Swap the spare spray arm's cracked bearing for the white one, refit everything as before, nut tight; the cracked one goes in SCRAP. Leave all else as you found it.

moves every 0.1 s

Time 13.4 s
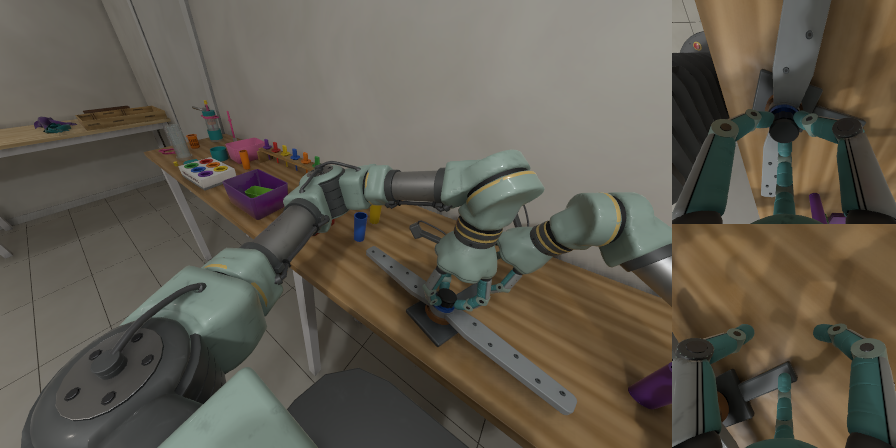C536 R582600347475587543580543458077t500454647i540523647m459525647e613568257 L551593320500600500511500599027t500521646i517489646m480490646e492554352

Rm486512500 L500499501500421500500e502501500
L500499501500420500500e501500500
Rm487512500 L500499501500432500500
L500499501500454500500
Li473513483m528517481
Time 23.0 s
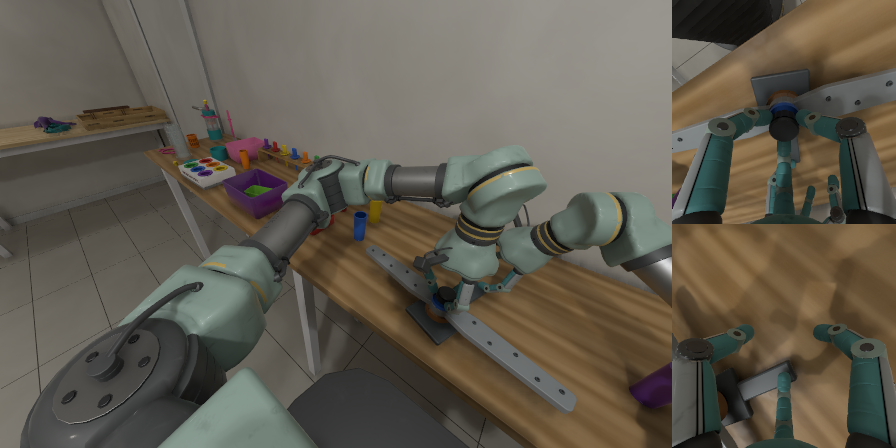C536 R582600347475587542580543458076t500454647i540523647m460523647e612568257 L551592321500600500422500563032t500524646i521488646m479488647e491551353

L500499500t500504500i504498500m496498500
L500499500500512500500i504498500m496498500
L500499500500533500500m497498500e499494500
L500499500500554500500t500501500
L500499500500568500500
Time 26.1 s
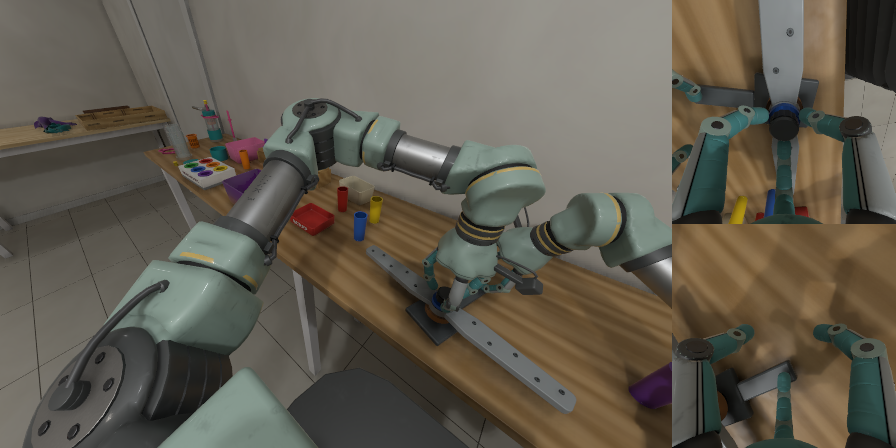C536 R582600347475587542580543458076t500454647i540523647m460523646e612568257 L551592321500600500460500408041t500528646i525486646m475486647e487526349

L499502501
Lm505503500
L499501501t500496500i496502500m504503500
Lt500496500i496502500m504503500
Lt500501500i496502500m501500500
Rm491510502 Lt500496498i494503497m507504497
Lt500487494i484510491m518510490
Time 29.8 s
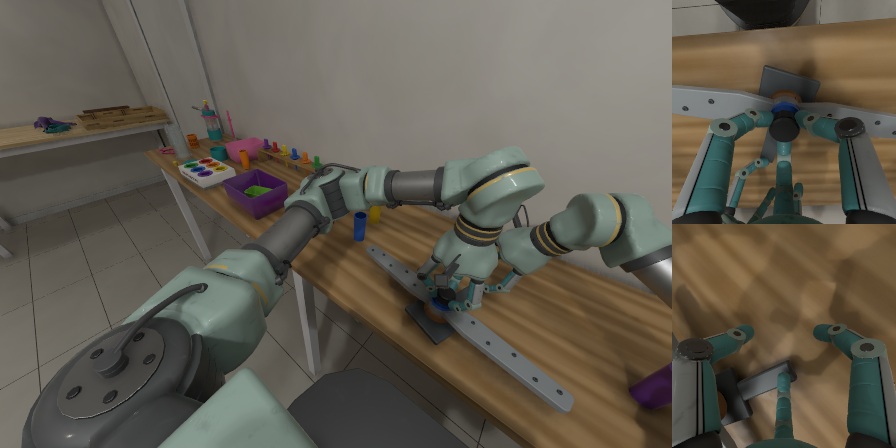C536 R582600347475587543580543458076t500454647i540523647m460523646e612568256 L551592321500600500402500518027t500522645i518489645m482490646e492556352

hold
hold
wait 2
Lt500484493i480511489m520514488
Lt500494498i493504497m507505497
Lt500501500i501500500m499500500
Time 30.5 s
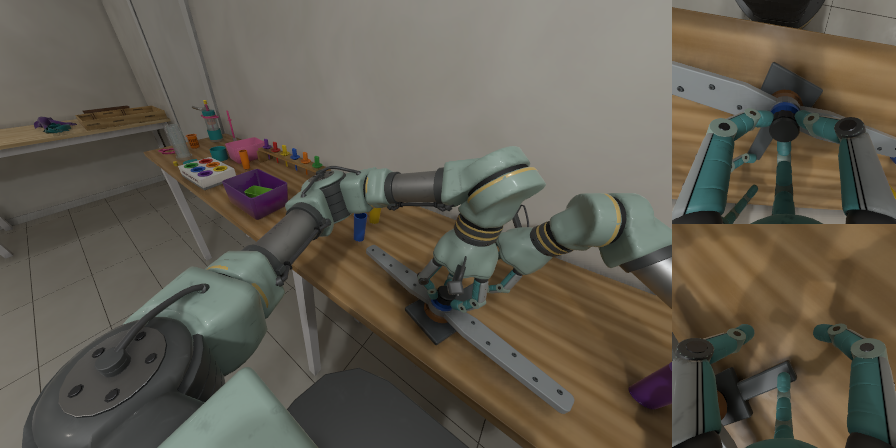C536 R582600347475587543580543458076t500454647i540523647m460523646e612568256 L551592321500600501400500505028t500523646i519489646m481489646e493557352

L499499499500505501500t500502500i502499500m498499500
L500499500500523501500t500503500i502499500m498499500
L500499500500543500500t500503500i502499500m498499500
L500499500500561500500i502499500
Rm490512502 L499499500499570500500t500500499i502499500
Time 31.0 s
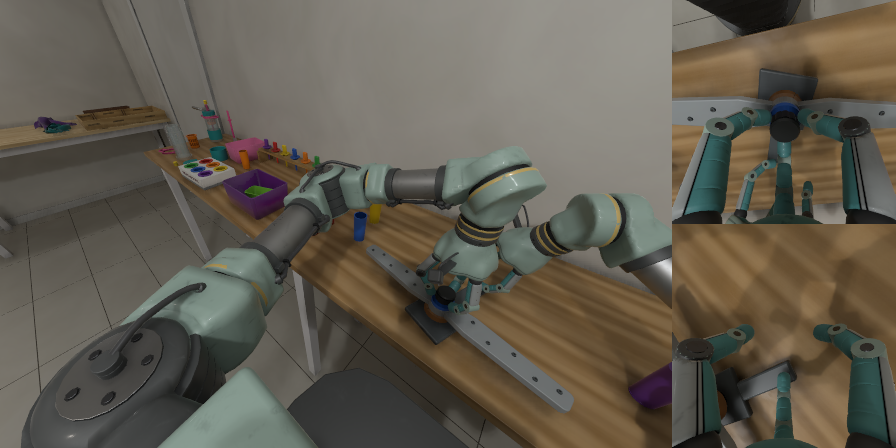C536 R582600347475587543580543458076t500454647i540523647m460523646e612569256 L551592321500600501411500545036t500527646i522487646m478488647e492554352

L499499500500573500500t500501500i503499500m497498499
L500499500500574500500m497498500
L500499500500575500500t500502501i502499501e497484500
L500499500500576500500t500502501
L500499500500576500500
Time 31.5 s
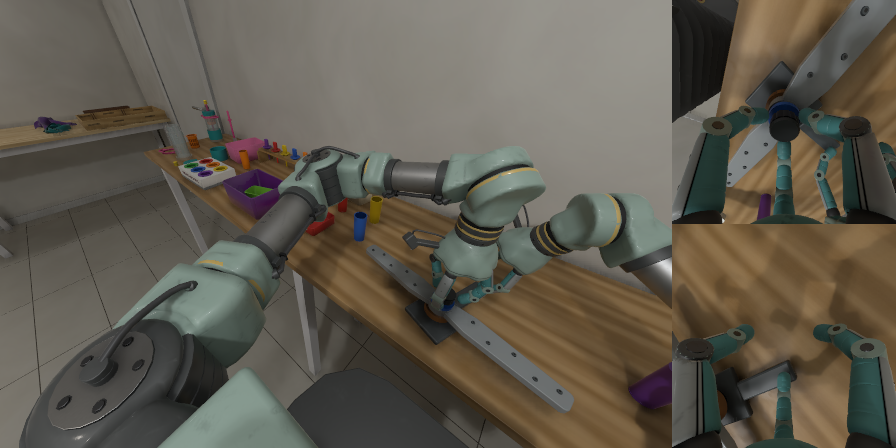C536 R582600347475587543580543458076t500454647i540523647m460523647e612569257 L551592321500600500476500597041t500528646i525486647m475486647e490547353

L500499500500576500500
L499499500500576500500
L499499500500576501500
L499499500500576500500
Rm490512501 L500499500500575500500
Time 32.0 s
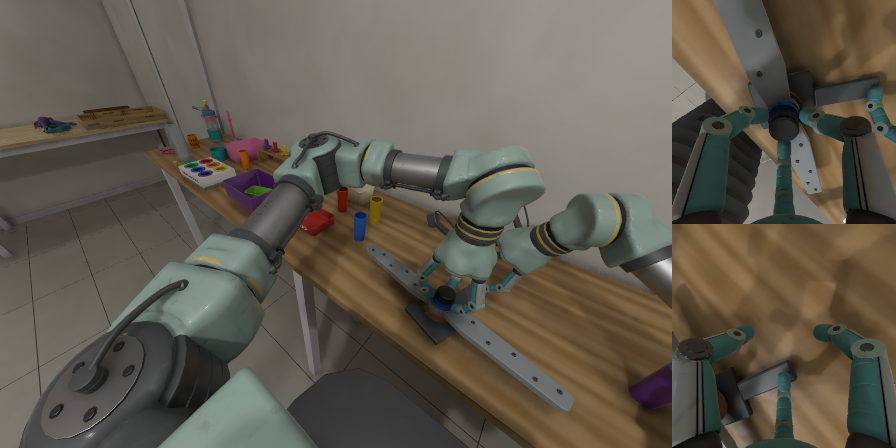C536 R582600347475587543580543458076t500454647i540523647m460523647e612568257 L551592321500600500567500574041t500529646i525486647m475486647e489540352

L500499500500575500500
L500499500500575500500
L499499500500576500500
L500499500500576500500
L499499500500576500500e498490498
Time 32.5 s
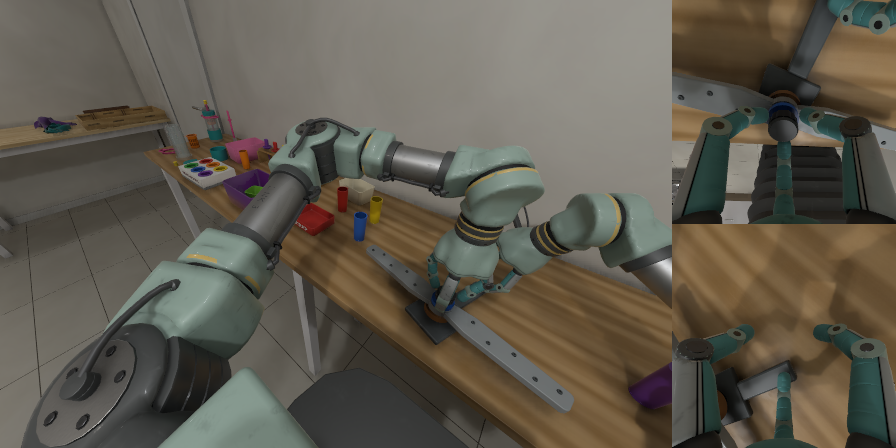C536 R582600347475587543580543458076t500454647i540523647m460523647e612569257 L551592321500600500597500477041t500529646i525486647m475486647e488534351

L500499500500576500500
L500499500500576501500
Rm489512501 L500499500500576500500
L500499500500576500500
L499499500500576500500
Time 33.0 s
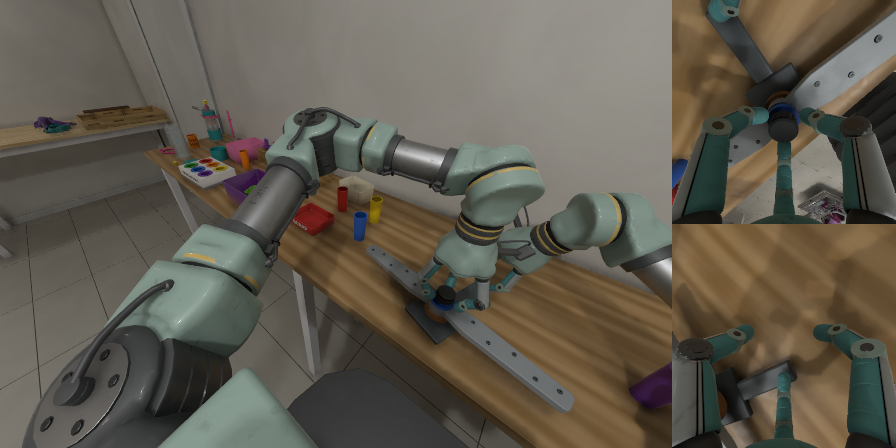C536 R582600347475587543580543458076t500454647i540523647m460523647e612568257 L551592321500600500536500407041t500529646i525486647m475486647e487529350

L499499500500576500500
L499499500500572501500
R499509500 L500499500500554500500
hold
L500499500500515500500
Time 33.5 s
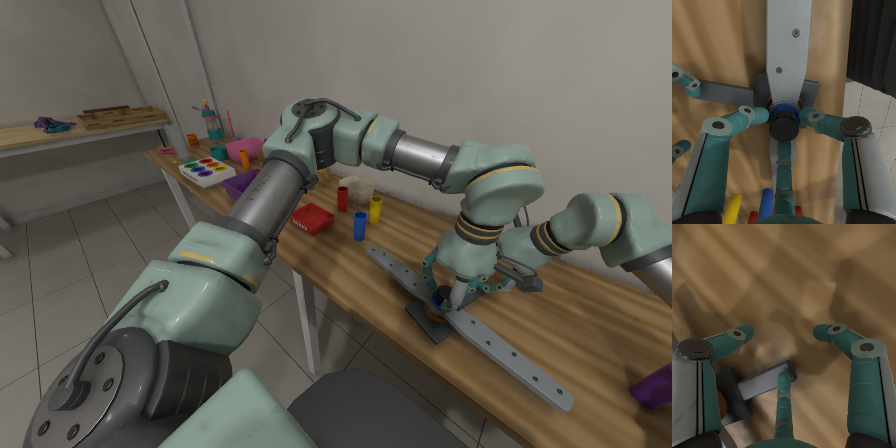C536 R582600347475587543580543458076t500454647i540523647m460523646e612568257 L551591321500600500463500407041t500529646i525486647m475486647e487525349

hold
hold
hold
hold
L500500500t500496500i496502500m504502500
L499501500i495503500
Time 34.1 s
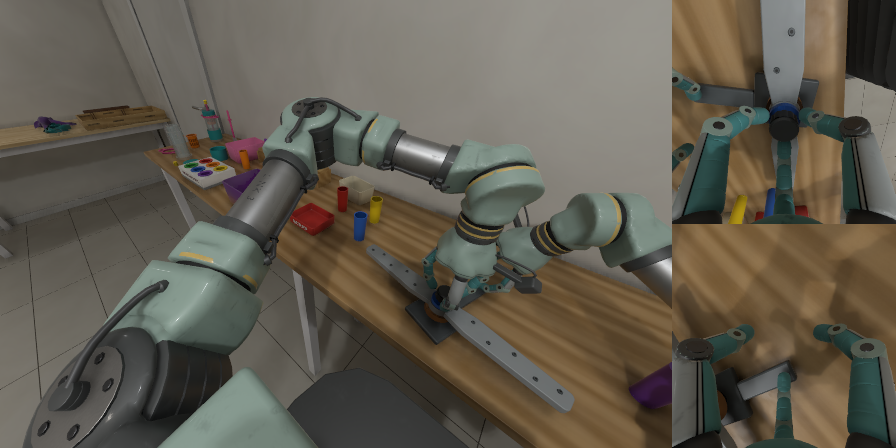C536 R582600347475587543580543458076t500454647i540523647m460523646e612568256 L551591321500600501460500408038t500527646i523486647m476487647e487525349

Lt500495500m505502500
Lt500495500i495503500m505502500
Lt500496500i495503500m504503500
Lt500501500i499500500m505503500
Lt500492497i489507494m510506495
Lt500483492i478513487m521512488
Lt500482492i477513486m522513487
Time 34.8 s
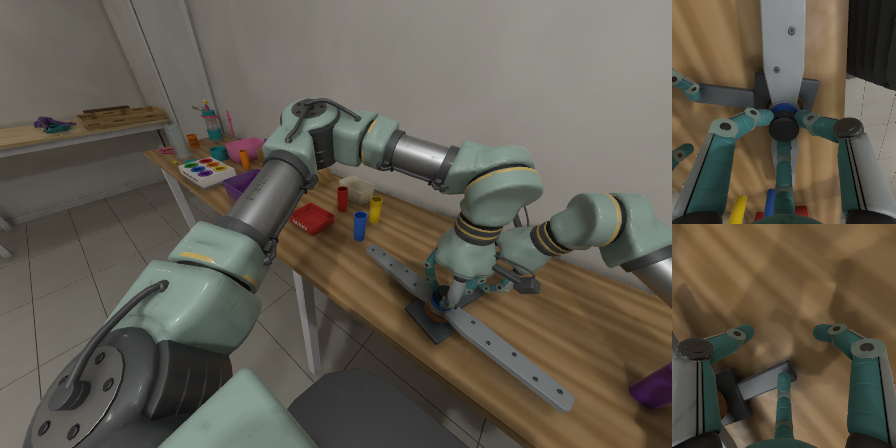C536 R582600347475587543580543458076t500454647i540523647m460523646e612568256 L551592321500600501460501408028t500522646i519489647m482489647e487525349

L500499500500496500500t500484493i479512488m520511489
L500499500500478500500
L500499500500457500500
L500499500500439500500
L500499500500430500500
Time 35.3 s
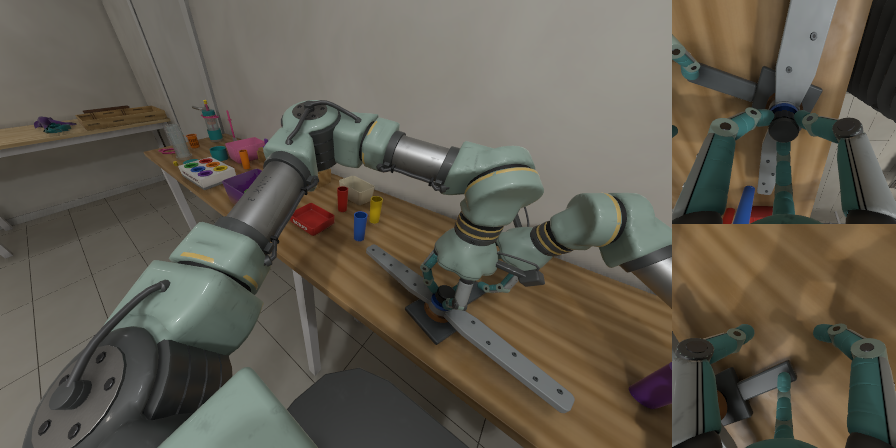C536 R582600347475587543580543458076t500454647i540523647m460523646e612568256 L551592321500600500482500402027t500522646i519490646m482489646e487527349

L500499500500426500500e501514504
L500499500500424499500
L500499500500424499500
L500499500500424500500m519512488
L500499500500424500500
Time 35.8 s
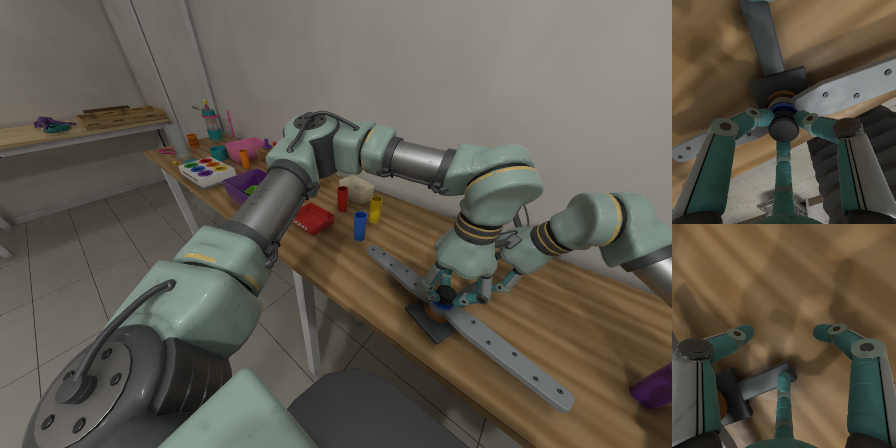C536 R582600347475587543580543458076t500454647i540523647m460523646e612568256 L551592321500600500576500435027t500522646i519490646m482489646e487531351

L500499500500424500500
L500499500500424500500
L500499500500424500500
L500499500500424500500e503517503
Rm488512501 L500499500500424500500
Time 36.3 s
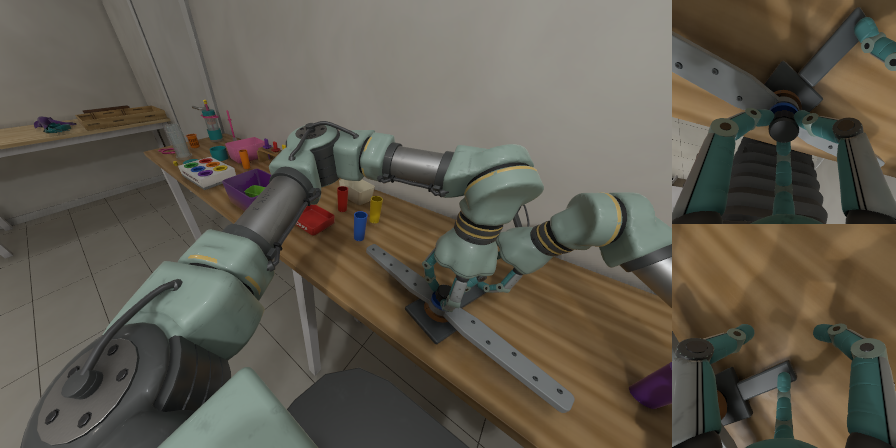C536 R582600347475587543580543458076t500454647i540523647m460523646e612568257 L551592321500600500596500526027t500522646i519490646m482489646e488536352

L499499500500424500500
L499499500500424500500
L499499500500424500500
L500499500500424500500
L500499500500424500500
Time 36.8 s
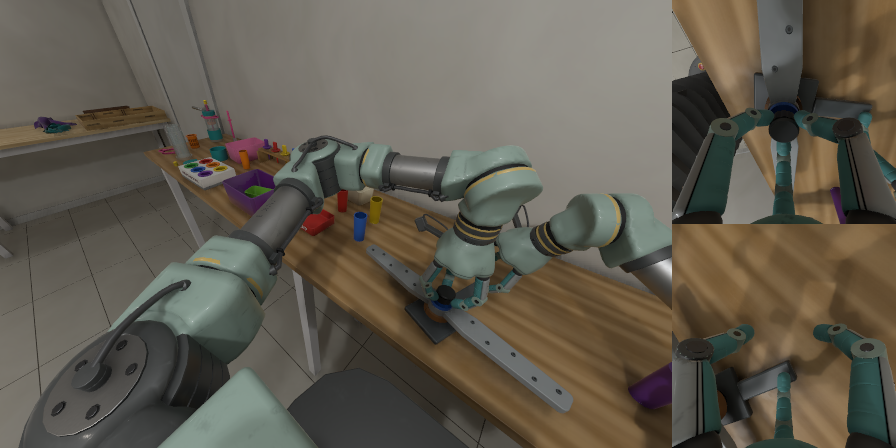C536 R582600347475587543580543458076t500454647i540523647m460523646e612569256 L551592321500600500532500595027t500522646i519490646m482489646e489542353

L500499500500424500500
L499499500500424500500e505520500
L499499500500424500500i478511488m518512489
L499499500500424500500
L500499500500424500500
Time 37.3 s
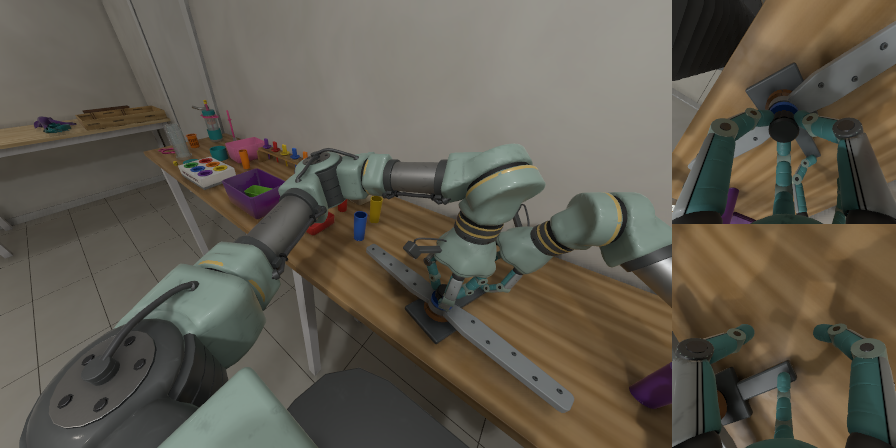C536 R582600347475587543580543458076t500454647i540523647m460523646e612568256 L551591321500600500440500580027t500521646i519489646m482489646e490549353

L500499500500424500500
L500498500500427500500
L500495500500445500500t500482491i477513486m522513486
L500491500t500480490i475515484m525514484
Lt500478489i472516482m528516482
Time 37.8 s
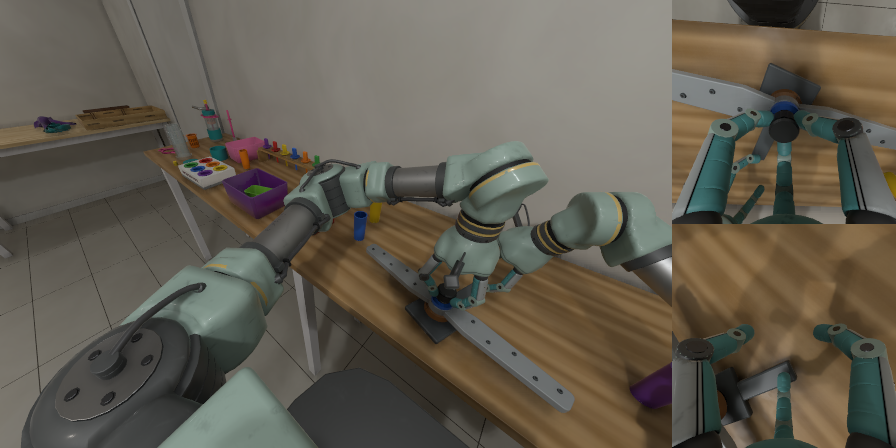C536 R582599347475587543580543458076t500454647i540523647m460523646e612568256 L551590321500600500400500509027t500521646i518489646m481490646e492553352

L499494499t500483492i479513488m521512488
Lt500485493i480512489m519511489
Rm488513501
hold
L500499500
L500498500
L500492500500500499500
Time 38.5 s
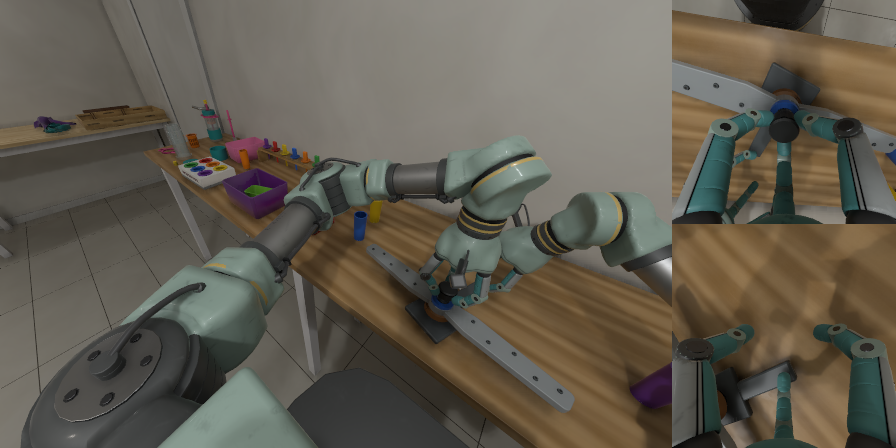C536 R582599347475587543580543458076t500454647i540523647m460523646e612568256 L551589321500600500400500505027t500522646i518489646m481490646e493553352

L500485502501499498500
L499480510504497494500
L498479522507494490500e484494506
L498484541508492488500e472498510
L498492558508492488500e467504511
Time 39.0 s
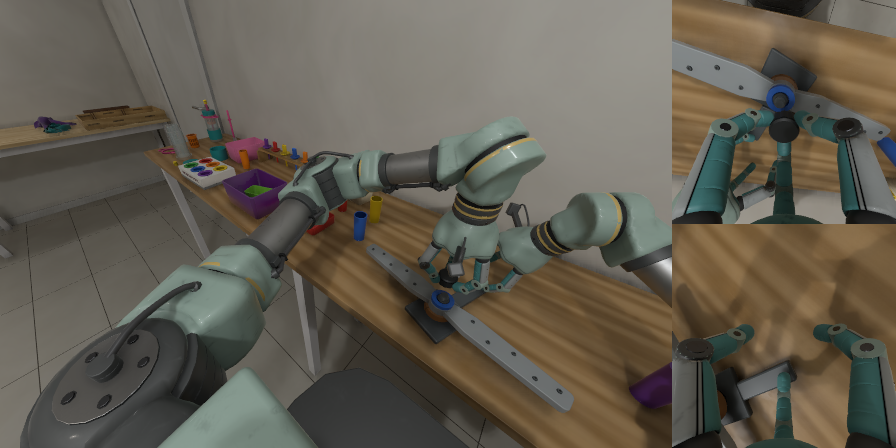C536 R582600347475587543580543458076t500454647i540523647m460523646e612568257 L551583326507600506400507501027t500522646i518489646m481490646e489550353

L499502570507492491500
L499510576506492494500
L499517577503492497500
R499507500 L500522577501493500500t500483492i479513488m521511488
R499499500 L500529574498493502500
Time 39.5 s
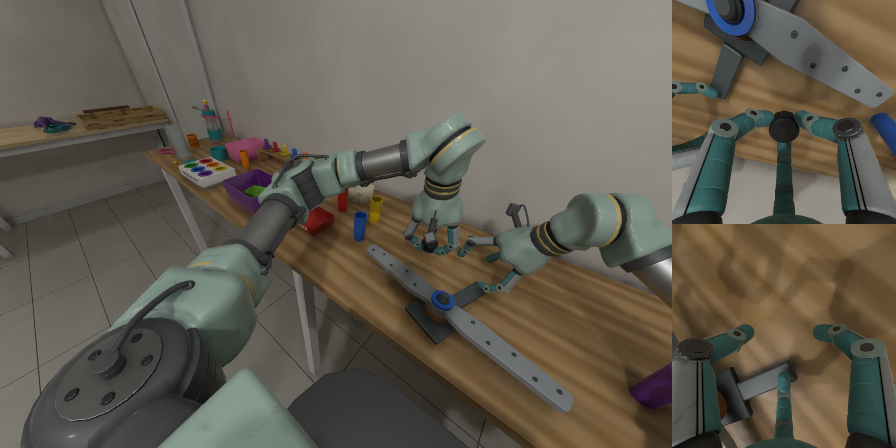C536 R582600347475587543580543458076t500454647i540523647m460523646e613568256 L551586350514598513401515492027t500522646i518489646m481490646e478553356

R499488500501500499500 L500535571496492505500t500481491i476515486m524513486
R497476498499500495500m488512501 L500541561492492508500t500479489i474516483m526514483
R493466494498500489500 L500543548490492511500t500478488i472517482m527515482
R482458484496499484500m498501500 L500537530490494510500
R471458474495498482500m508491499 L500529515493496507500
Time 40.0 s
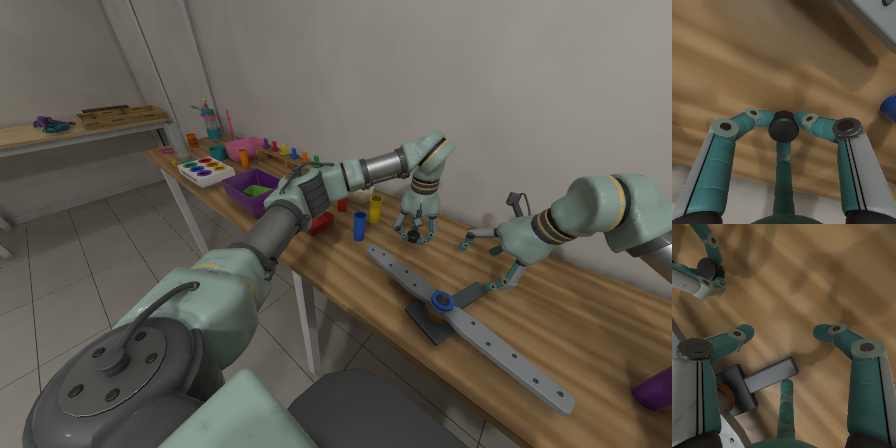C536 R580592345482589541583536457086t500454647i540523647m449535648e612560257 L550602375503600503402504481026t500521646i519489646m482489646e481557355

R460465464494498484500m510489499 L499521506496498504500
R453476457495497487500m509491499 L500516501t500484492i478513487m521512488
R450487453496497491500e496481503 L500511499t500485493i480512488m519511489
R448494451497496494500e496491504
R448498450497496495500e494494506 L500502498i480512489
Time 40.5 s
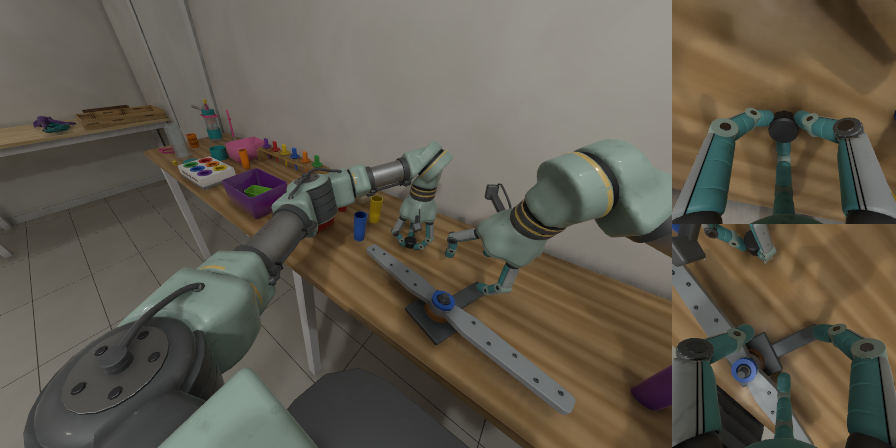C536 R565583331497593536589519459076t500454647i540523647m460523647e611548259 L550608377500600500402500479027t500521646i519490646m482489646e484560354

R449498452497496495500e492494509 Lt500483492i479513488m521512488
R456498458497496495500e490491510 Lt500484493i480512489m519511489
R465497467498497495500 Lt500482491i477513487m522512487
R478497478 Lt500480490i475515485m525514485
R488498487499499498500 Lt500478488i472516482m527515482
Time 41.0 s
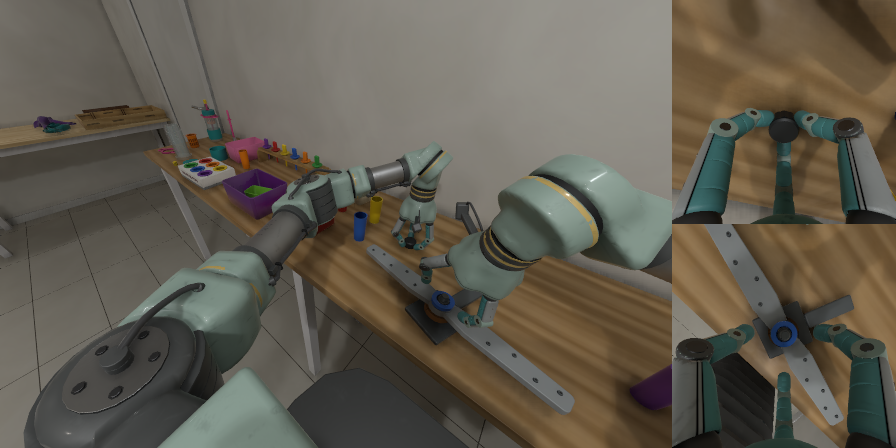C536 R549583316501594533592512462076t500454647i540523647m460523647e607544262 L550608377500600500402500479027t500521646i519489646m482489646e484560354

hold
hold
Lm527515483
R500499499
L500499499
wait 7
R500499499499500500500 Lt500479490i473515484m526515484
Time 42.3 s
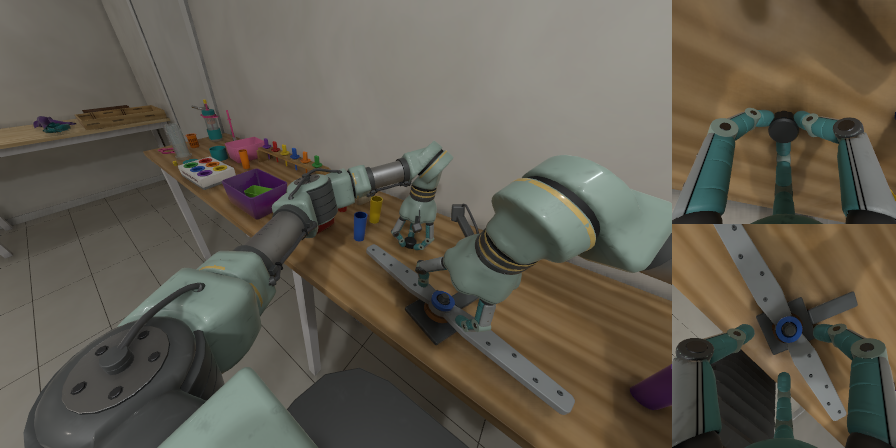C536 R548583315502594533592511463076t500454647i540523647m460523647e606544263 L550608377500600500402500479026t500521645i519490646m482489646e484560354

R500501500496500500500 Lt500490496i486508494m513508494
R500504502492500501500 Lt500501500i500500501m500500501
R500509506487500501500 Lt500501500i501499500m499499500
R500514508483500501500 L500498498t500502500i502499500m498498500
R500518510480500501500 L500491498t500503499i503498499m497498499
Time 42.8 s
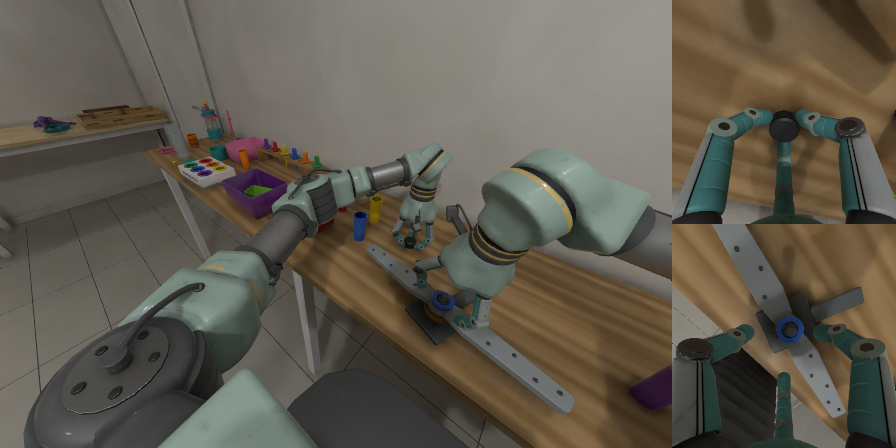C536 R548585316501597525592509462076t500454647i540523647m460523647e604543265 L550608377500600500402500479030t500524646i520489647m480489647e484560354

R500521509479500501500 L499482499t500509500i509495500m492495500
R500524506483500501500 L500473499503500497500t500518500i517490500m484491500
R500525503488500501500 L501467499506500495500t500516501
R500524501493501501500 L506460500511500491500i510494500
R500521500 L510455502515500488500
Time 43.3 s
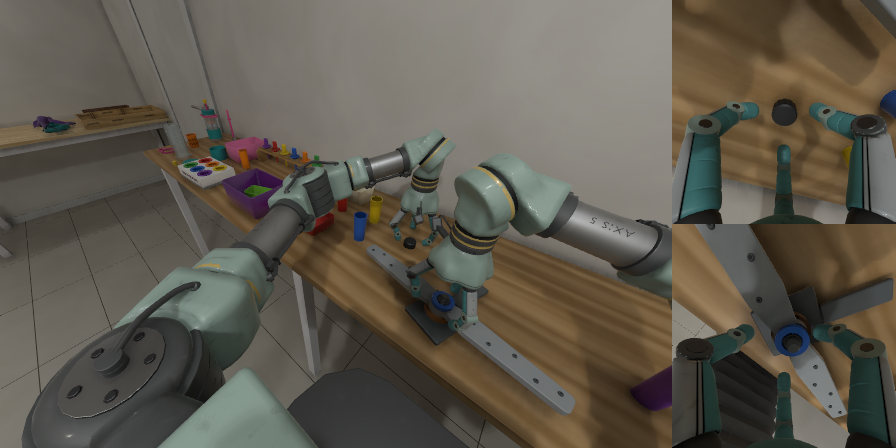C536 R548595318500600501592500461076t500454647i540523647m460523647e598545270 L550600377504600504402505479067t500542646i536479646m465480646e482556354

R500514499 L514453505517500486500m498499500
R501508498500500500500 L515455506517499485500
L514463505515500487500
L511471503512500490500
R500499499 L507481501
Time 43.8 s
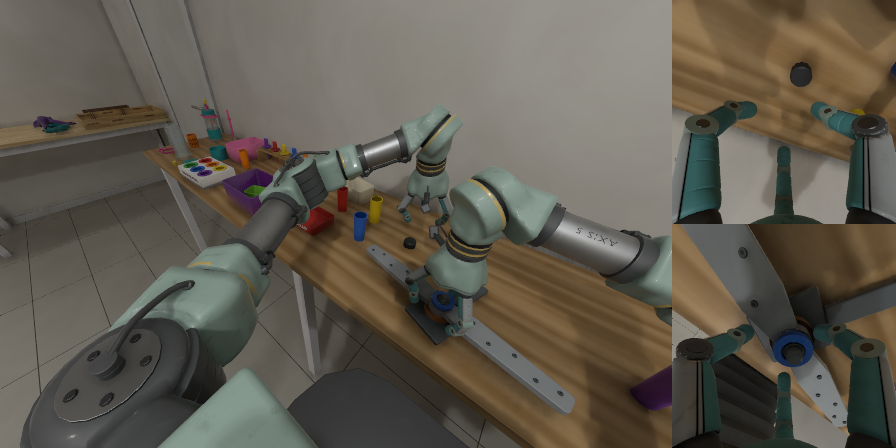C536 R548599318500600500592500460076t500454647i540523647m460523647e599548270 L556585380520595524405525482069t500542647i537479646m463479646e479552355

L503489500504500496500
hold
L500498499
hold
hold
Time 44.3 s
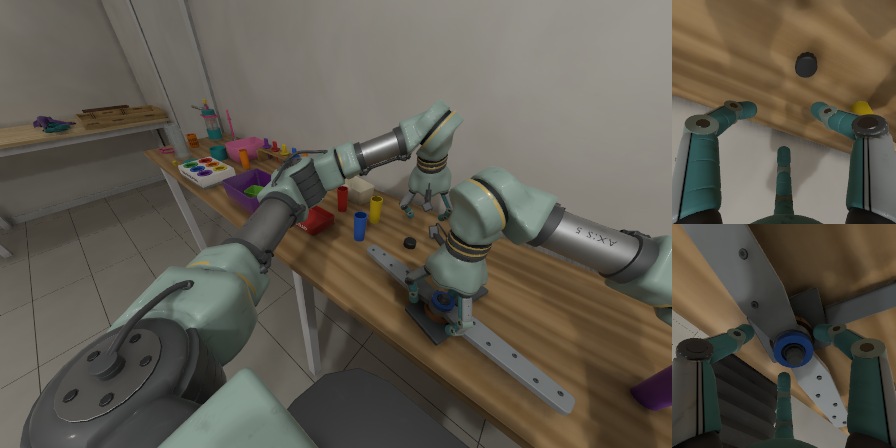C536 R548599318500600500592500461076t500454647i540523647m460523647e598548270 L557582381523593528406529483069t500542647i537479646m463479646e478552356

hold
hold
L501498497
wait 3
L500499498
hold
hold
Rt500505500i496498500m504497500
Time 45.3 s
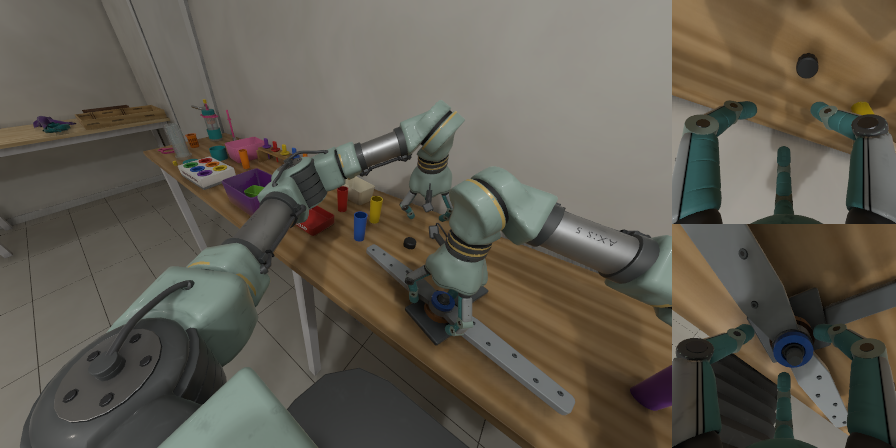C536 R548599318500600500592500460076t500454647i540523647m460523647e598548270 L557582380523593527406529483069t500542647i537479646m463479646e478552356

hold
Rt500505500i496498500m504497500
Rt500505500i495497500m505498500
Rt500505500m505498500
Rt500505500i499500500m505498500
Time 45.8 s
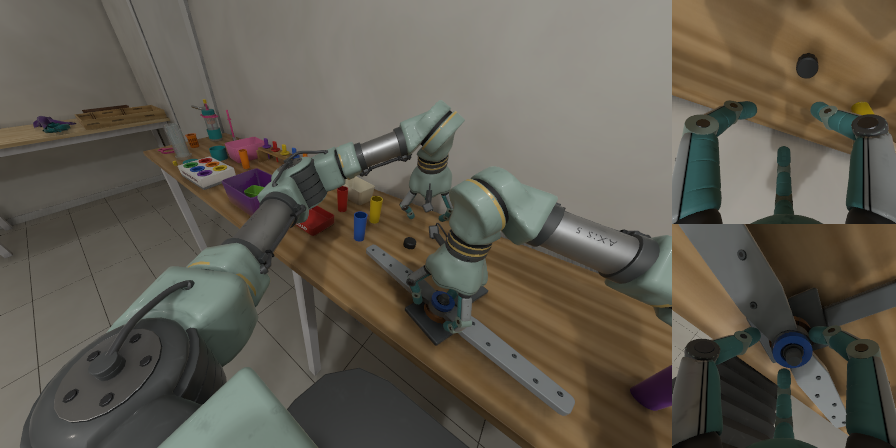C536 R548599318500600500592500460062t500462647i535520647m467520647e598548270 L557582380523593527406529483069t500542647i537479646m463479646e478552356

Rt500505500i501500500m505497500
Rt500505500m505497500
Rt500505500m505497500
Rt500505500m505497500
Rt500505500m505497500
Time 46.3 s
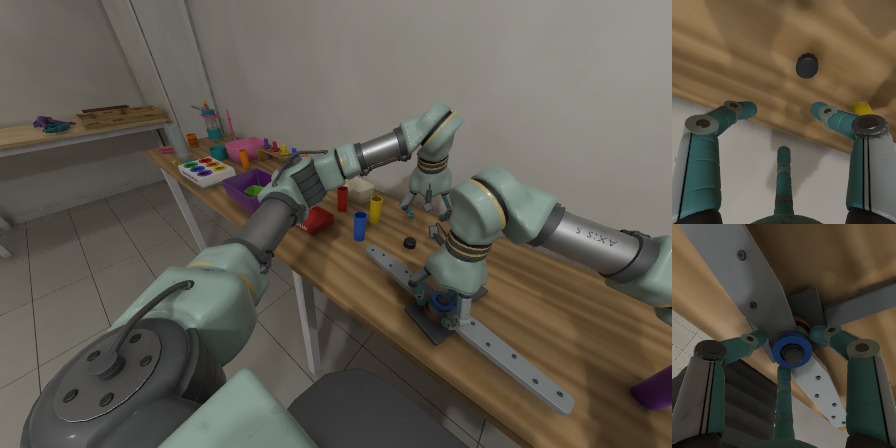C536 R548599318500600500592500461052t500470647i536520647m473516647e598548270 L557582380523593527406529483069t500542647i537479646m463479646e478552356

Rt500505500m505497500
Rt500505500m505497500
Rt500505500m505497500
Rt500505500m505497500
Rt500506500m505497500
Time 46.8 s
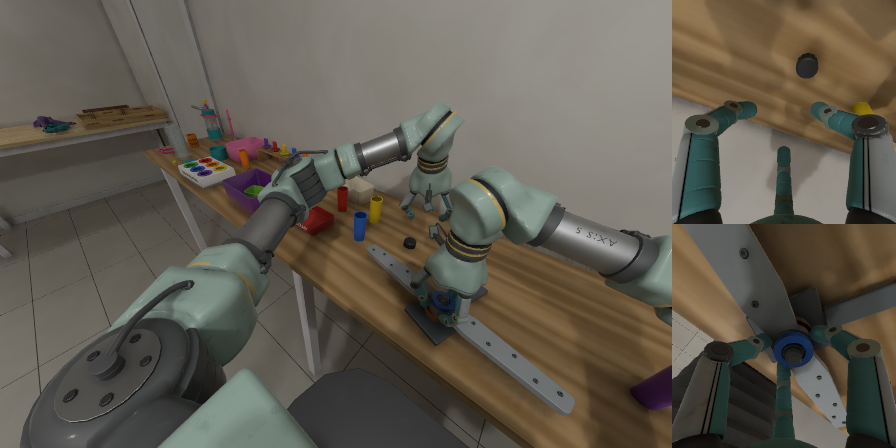C536 R548599318500600500592500461044t500476647i537521647m479511647e598548270 L557582380523593527406529483069t500542647i537479646m463479646e478552356

Rt500506500m506497500
Rt500506500m506497500
Rm506497499
Rt500506498i493496499m507497497
Rt500514493i481489495m517490490
Rt500522487i470483488m527485481
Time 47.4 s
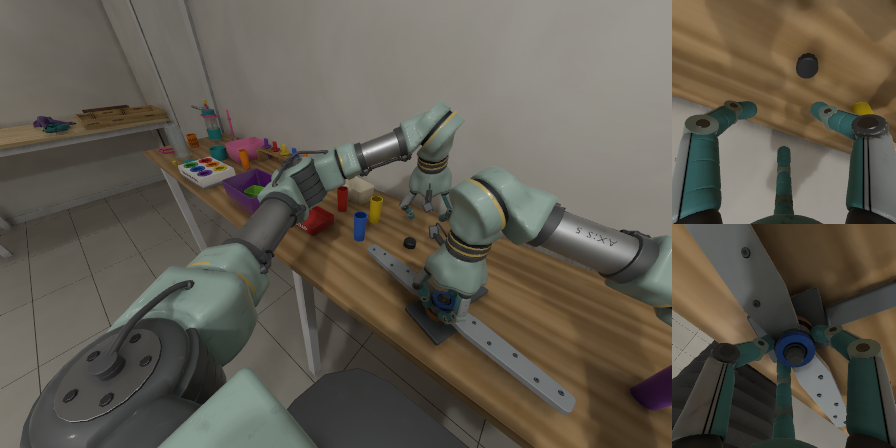C536 R548599318500600500592500460037t500481647i537521647m484509647e598548270 L557582380523593527406529483069t500542647i537479646m463479646e478552356

Rt500524486i467481486m529483479
Rt500517491i474485491m522488486
Rt500515493i476485492m521489488
hold
hold
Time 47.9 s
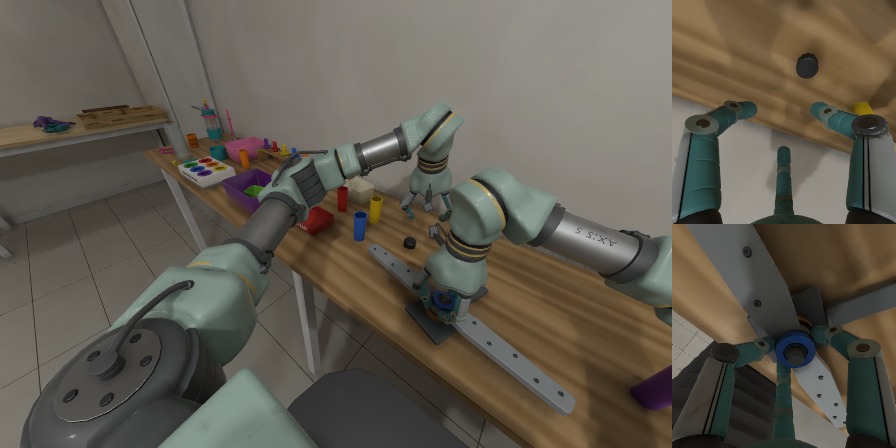C536 R548599318500600500592500460036t500482646i536521647m484509647e598548270 L557582380523593527406529483069t500542647i537479646m463479646e478552356

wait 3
R500493498
R500484498
R500472498
R500461498e496476500
R504454496
